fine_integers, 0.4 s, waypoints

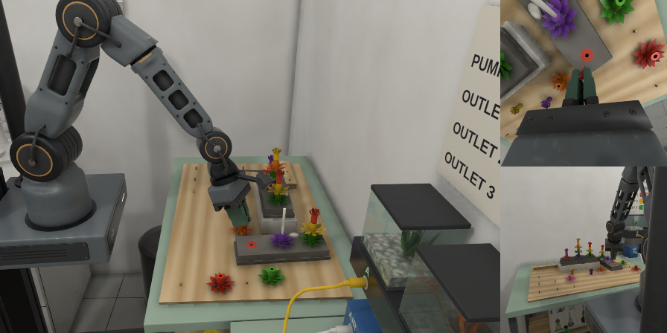R 483 -101 93, 31 -17 -93, -48 -88 0, 5. Base. Camera 386 -848 613, 14 88 -45, 99 -14 3
48340,-10146,9316,29119,-7444,5390,489,0,0,0

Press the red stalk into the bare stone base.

48275,-10857,8910,29072,-7567,5382,0,-2,0,0
